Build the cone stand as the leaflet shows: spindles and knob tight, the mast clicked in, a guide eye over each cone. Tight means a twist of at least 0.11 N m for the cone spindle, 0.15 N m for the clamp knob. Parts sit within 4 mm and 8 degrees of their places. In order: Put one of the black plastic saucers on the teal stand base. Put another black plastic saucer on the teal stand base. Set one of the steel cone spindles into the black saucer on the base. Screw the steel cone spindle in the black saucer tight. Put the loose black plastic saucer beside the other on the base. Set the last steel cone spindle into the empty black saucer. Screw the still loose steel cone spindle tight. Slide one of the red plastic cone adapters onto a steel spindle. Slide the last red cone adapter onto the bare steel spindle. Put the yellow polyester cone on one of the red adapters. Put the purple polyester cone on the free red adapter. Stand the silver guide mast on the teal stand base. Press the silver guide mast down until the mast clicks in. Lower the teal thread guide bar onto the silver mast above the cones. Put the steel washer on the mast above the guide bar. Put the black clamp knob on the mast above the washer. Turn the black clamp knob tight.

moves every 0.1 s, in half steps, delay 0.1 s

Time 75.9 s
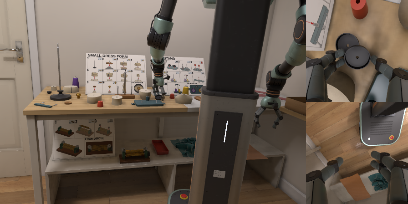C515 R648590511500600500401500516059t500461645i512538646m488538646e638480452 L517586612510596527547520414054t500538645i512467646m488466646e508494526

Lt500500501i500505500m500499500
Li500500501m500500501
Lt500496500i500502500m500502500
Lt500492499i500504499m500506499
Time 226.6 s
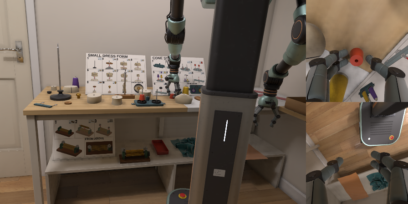C515 R646590515500600500401500513059t500461645i512538646m488538646e639480456 L539586625500600500432500574035t500526645i512474647m488474647e530488557

Lt500495500i500505500m500505500
Lt500495500i500505500m500505500
Lt500495500i500505500m500505500
Lt500495500i500505500m500505500
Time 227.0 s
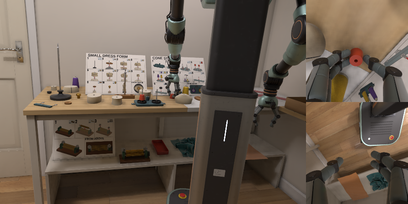C515 R646590515500600500401500513059t500461645i512538646m488538646e639480456 L539586625500600500432500574024t500521646i512480647m488480647e530488557

Lt500499500i500501500m500501500
Lt500495498i500503499m500503499
Lt500491496i500506497m500506497
Lt500489496i500509497m500508497
hold
Lm500508498
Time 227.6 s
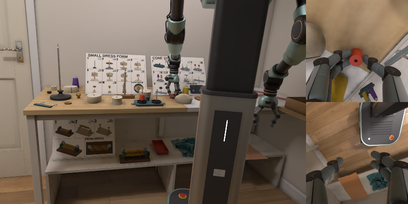C515 R646590515500600500401500513059t500461645i512538646m488538646e639480456 L539586625500600500432500574022t500519645i512481646m488480646e530488557

hold
hold
L500496497
L500492497
L500490497
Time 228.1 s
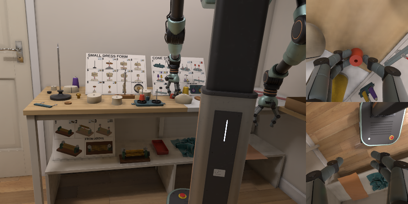C515 R646590515500600500401500513059t500461645i512538646m488538646e639480456 L539585625500600500432500574022t500519645i512481646m488481646e530488556

L500486500
L500480500
L498472496
L494466485
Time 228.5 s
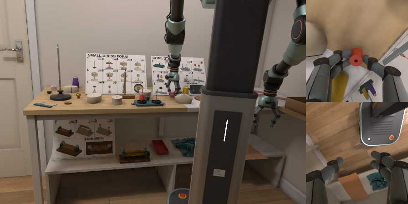C515 R646590515500600500401500513059t500461645i512538646m488538646e639480456 L539582625500600500432500574022t500519645i512481646m488481646e530490553

L488462476
L479464456
L469466438
L463464423
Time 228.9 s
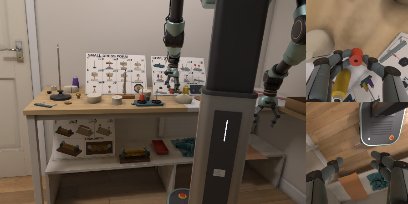C515 R646590515500600500401500513059t500461645i512538646m488538646e639480456 L536574618500600500432500574022t500519645i512481646m488481646e525494540

L462462415
L462458409
L462454409
L455452414
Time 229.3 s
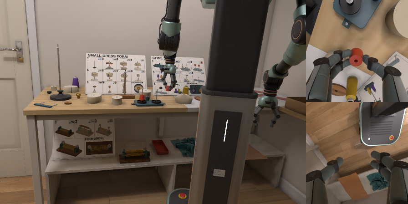C515 R646590515500600500401500513059t500461645i512538646m488538646e639480456 L528566600500600501432500574022t500519645i512481646m488481646e516496519

L447456421
L443470433
L442484447
L456494466
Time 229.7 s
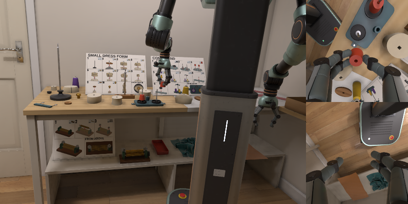C515 R646590515500600500401500513059t500461645i512538646m488538646e639480456 L516558584500600501432500574022t500519645i512481646m488481646e499491506

L473498479
L487498490
L497498498
hold
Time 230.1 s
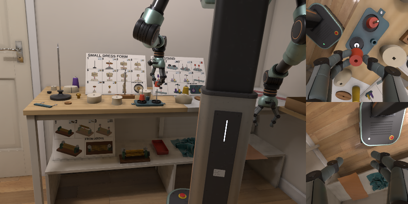C515 R646590515500600500401500513059t500461645i512538646m488538646e639480456 L511557580500600500432500574022t500519645i512481646m488481646e493488504

hold
hold
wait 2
L502500501
hold
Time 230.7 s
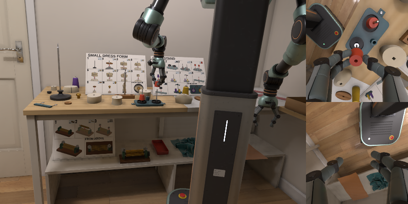C515 R646590515500600500401500513059t500461645i512538646m488538646e639480456 L511557580500600500432500574022t500519645i512481646m488481646e493488504

hold
hold
L501502498
L501506498
L501512498
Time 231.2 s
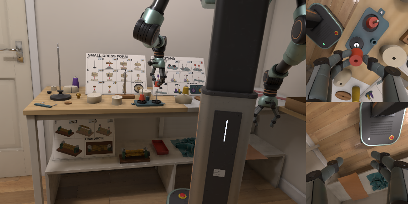C515 R646590515500600500401500513059t500461645i512538646m488538646e639480456 L511558581500600500432500574022t500519645i512481646m488481646e493488504

L500514500
L500512500
L500506500
L500502500
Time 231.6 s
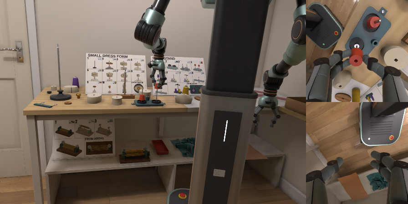C515 R646590515500600500401500513059t500461645i512538646m488538646e639480456 L511561580500600500432500574022t500519645i512481646m488481646e495489504

L500502500
L502502501
L502504501
L501504498
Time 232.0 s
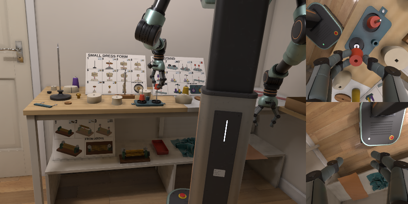C515 R646590515500600500401500513059t500461645i512538646m488538646e639480456 L511561581500600500432500574022t500519645i512481646m488481646e495489504

L501504498
hold
L500500500
hold
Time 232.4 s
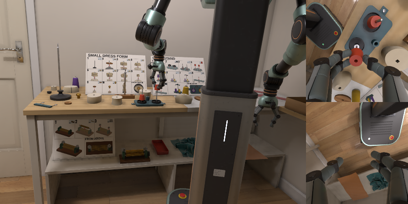C515 R646590515500600500401500513059t500461645i512538646m488538646e639480456 L511562581500600500432500574022t500519645i512481646m488481646e496489504

hold
L500514500
L501530498
L501540498
L500544500
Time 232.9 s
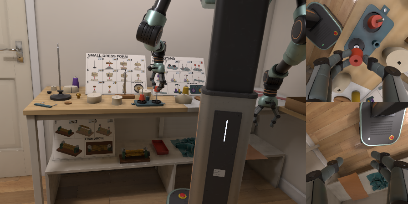C515 R646590515500600500401500513059t500461645i512538646m488538646e639480456 L511567581500600500432500574022t500520645i512481646m488481646e498490505

L502544501
L501542498
L501530498
L500514500500500500500
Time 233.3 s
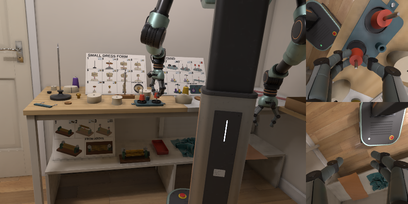C515 R646590515500600500401500513059t500461645i512538646m488538646e639480456 L511576581500600500432500574022t500520645i512481646m488481646e502492506

L500506500
hold
hold
Lt500495498i500504499m500504499
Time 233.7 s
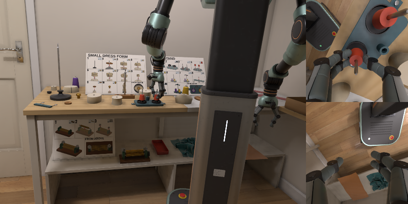C515 R646590515500600500401500513059t500461645i512538646m488538646e639480456 L511578581500600500432500574022t500520645i512481646m488481646e502492507

Lt500499500i500501500m500501500
Lt500502500i500498500m500498500
Lt500503500i500497500m500497500
Lt500504500i500496500m500496500
Lt500505500i500495500m500495500
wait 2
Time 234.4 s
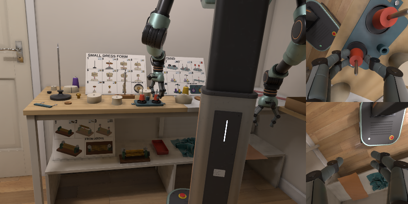C515 R646590515500600500401500513059t500461645i512538646m488538646e639480456 L511578581500600500432500574033t500525646i512476647m488476647e502492507

hold
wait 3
L500494500
L500486500
L501474498
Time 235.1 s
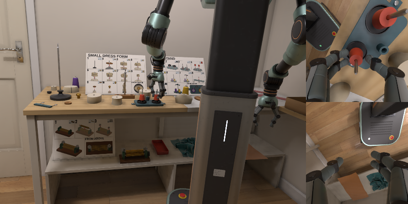C515 R646590515500600500401500513059t500461645i512538646m488538646e639480456 L511577581500600500432500574036t500527646i512474647m488474647e501492506

L501460498t500504500i500496500m500496500
L502436501t500507500i500493500m500493500
L508420506500502497500i500494500
L531434529502506494500
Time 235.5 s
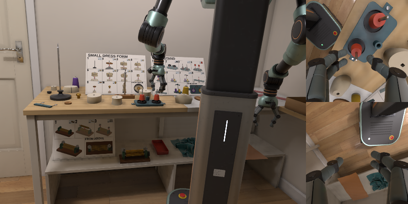C515 R646590515500600500401500513059t500461645i512538646m488538646e639480456 L511564581501600500433500574046t500532646i512469647m488469647e497490505

L557458557503510492500
L575482573505510491500
L581496578506512489500
L581502578507512491500
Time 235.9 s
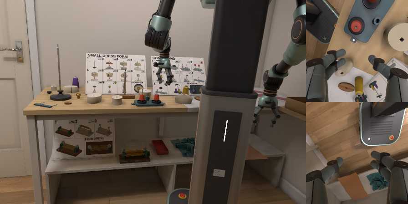C515 R646590515500600500401500513059t500461645i512538646m488538646e639480456 L526559595508600503439502579049t500534646i512468647m488467647e509495515

L579500577507512491500
L578500576506510492500
L576500575506510492500
L578500576507512491500
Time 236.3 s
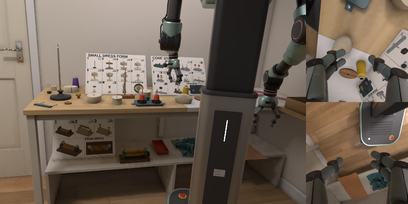C515 R646590515500600500401500513059t500461645i512538646m488538646e639480456 L544559612515599507446502584049t500534646i512468647m488467647e525496530

L578502573507510491500
L568502566509510492500
L557500554508508493500
L541498539504506495500
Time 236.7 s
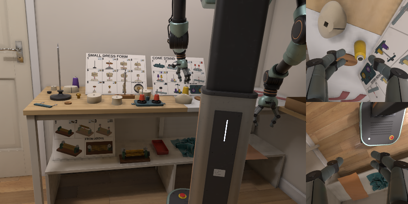C515 R647590515500600500401500513059t500461645i512538646m488538646e639480456 L559560627521597510453501588049t500534646i512468647m488467647e534493543

L524498524502504497500
L513498510
hold
hold
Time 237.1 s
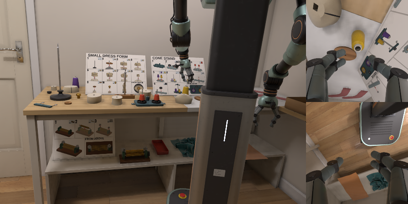C515 R646590515500600500401500513059t500461645i512538646m488538646e639480456 L563560631523597511454501589049t500534646i512468647m488467647e536491547

hold
hold
L498498499
L497498498
hold
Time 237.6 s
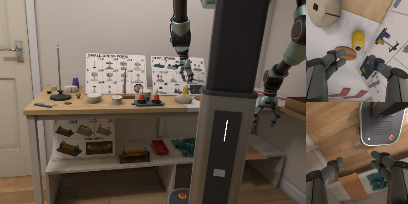C515 R646590515500600500401500513059t500461645i512538646m488538646e639480456 L563560631523597511454501589049t500534646i512468647m488467647e536492547

hold
hold
L500506500
L500516500503498500500
L497528500
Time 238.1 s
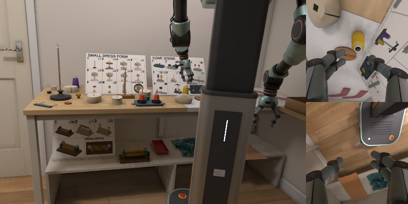C515 R646590515500600500401500513059t500461645i512538646m488538646e639480456 L562561631523597511454501589049t500534646i512468647m488467647e536492547

L496540499
L497544500
L498544499
L500536500
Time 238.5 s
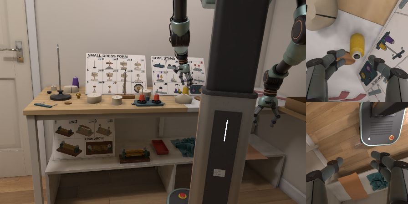C515 R646590515500600500401500513059t500461645i512538646m488538646e639480456 L562570631523597512454500589049t500534646i512468647m488467647e535491549

L498526499
L500518497
L498508499
hold
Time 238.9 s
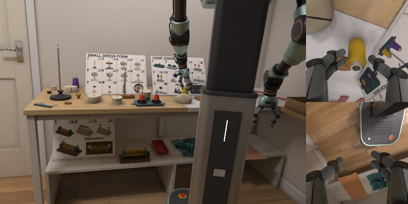C515 R646590515500600500401500513059t500461645i512538646m488538646e639480456 L562576631523597512454500589049t500534646i512468647m488467647e535490551

hold
L501498498
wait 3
Lt500495500i500505500m500505500
hold
Lt500495500i500505500m500505500
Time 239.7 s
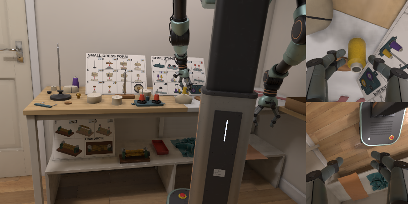C515 R646590515500600500401500513059t500461645i512538646m488538646e639480456 L562576631523597512454500589046t500532646i512469647m488469647e535490551

Lt500495500i500505500m500505500
Lt500495500i500505500m500505500
Lt500495500i500505500m500505500
Lt500498500i500505500m500505500
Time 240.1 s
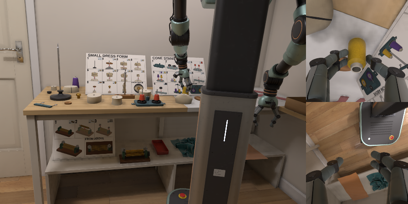C515 R646590515500600500401500513059t500461645i512538646m488538646e639480456 L562576631523597512454500589034t500526646i512475647m488475647e535490551

Lt500500499i500500499m500502500
Lt500494498i500504499m500503499
Lt500488497i500507498m500506498
Lt500485495i500511497m500509497
Lt500486496m500510497
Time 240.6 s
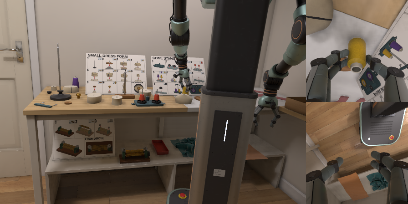C515 R646590515500600500401500513059t500461645i512538646m488538646e639480456 L562576631523597512454500589031t500524645i512476647m488477647e535490551

Li500511497
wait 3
L498494499
L498490499
L500486497
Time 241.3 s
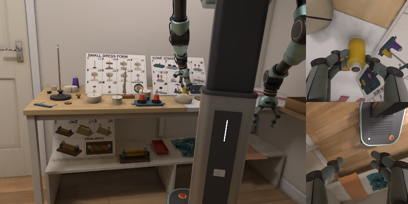C515 R646590515500600500401500513059t500461645i512538646m488538646e639480456 L562575631523597512454500589031t500524645i512476647m488477647e535490551

L500480497
L500472497501502498500
L500460497
L497448498500504500500
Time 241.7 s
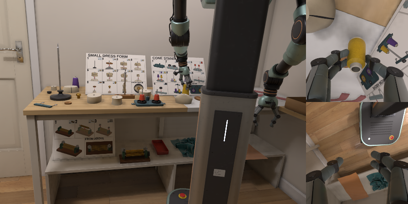C515 R646590515500600500401500513059t500461645i512538646m488538646e639480456 L562569631523596512454500589031t500524645i512476647m488477647e535491548

L495432496500506500500
L491424488499506502500
L482414481499506502500
L471416469500508500500
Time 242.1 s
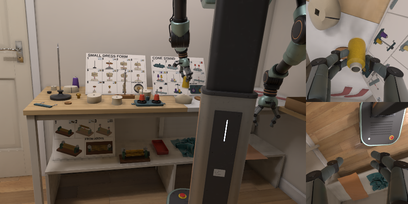C515 R646590515500600500401500513059t500461645i512538646m488538646e639480456 L560553629523597511458499591031t500524645i512476647m488477647e534493544

L450440451500510500500
L435468434498510499500
L428488426498508499500
L426496425498508499500
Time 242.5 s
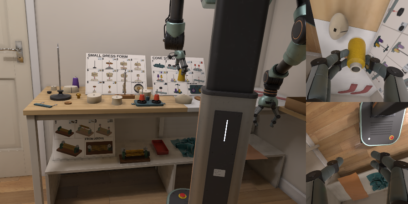C515 R646590515500600500401500513059t500461645i512538646m488538646e639480456 L547544616524597510464499593031t500524645i512476647m488477647e522496532

L427500428498508499500
L428500429500508500500
L427500428500508500500
L425500427500508500500
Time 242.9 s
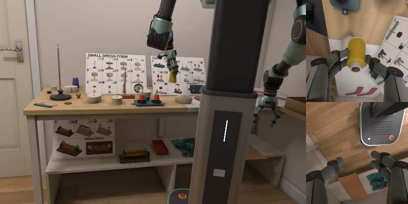C515 R646590515500600500401500513059t500461645i512538646m488538646e639480456 L531545601525597508470499595031t500524645i512476647m488477647e501493518

L427498428498508499500
L430500430498508499500
L438504437500508500500
L451506449500506500500
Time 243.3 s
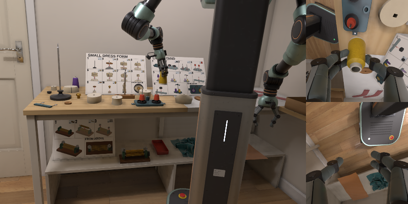C515 R646590515500600500401500513059t500461645i512538646m488538646e639480456 L516545586525597507476500597031t500524645i512476647m488477647e475478508

L467512464498504499500
L480514480498504499500
L492510491
hold
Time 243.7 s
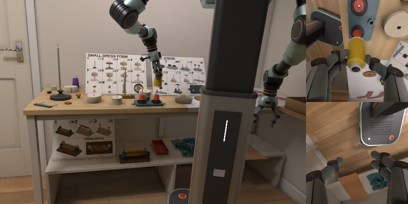C515 R646590515500600500401500513059t500461645i512538646m488538646e639480456 L510548580526596505478500598031t500524645i512476647m488477647e468471506

hold
hold
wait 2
L504498501
hold
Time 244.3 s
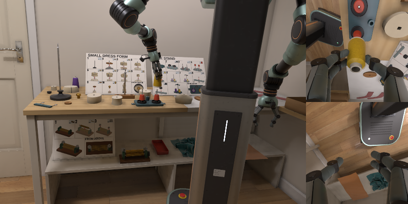C515 R646590515500600500401500513059t500461645i512538646m488538646e639480456 L511548580526596505478501598031t500524645i512476647m488477647e468471506

hold
hold
L498502499
L498506499
L497510498
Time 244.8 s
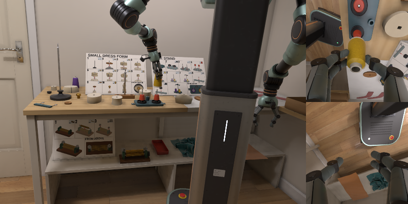C515 R646590515500600500401500513059t500461645i512538646m488538646e639480456 L510548580526596505478501598031t500524645i512476647m488477647e469472505

L497512498
L498510499
L500506500
L503506500
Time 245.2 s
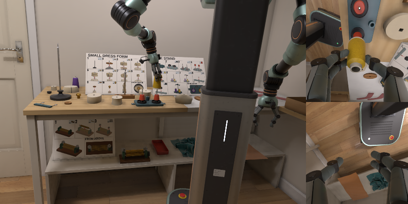C515 R646590515500600500401500513059t500461645i512538646m488538646e639480456 L510551580526596505478501598031t500524645i512476647m488477647e470473505

L504512501
L504522501
L503528500
L501536498
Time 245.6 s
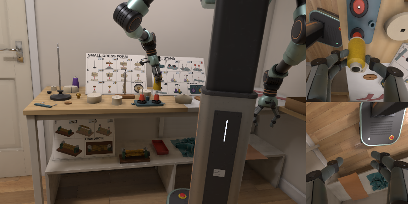C515 R646590515500600500401500513059t500461645i512538646m488538646e639480456 L510555580526596505478501598031t500524645i512476647m488477647e474477504

L500540500
L500544500
L501542498
L503542500
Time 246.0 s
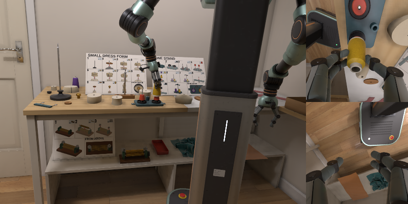C515 R646590515500600500401500513059t500461645i512538646m488538646e639480456 L510564580526596505478501598031t500524645i512476647m488477647e481482504

L500538500
L500526500
L500514500
hold
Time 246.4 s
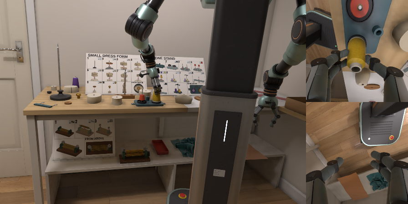C515 R646590515500600500401500513059t500461645i512538646m488538646e639480456 L510571580526596505478501598031t500524645i512476647m488477647e485484505

L501500498
hold
hold
Lt500488497m500511497
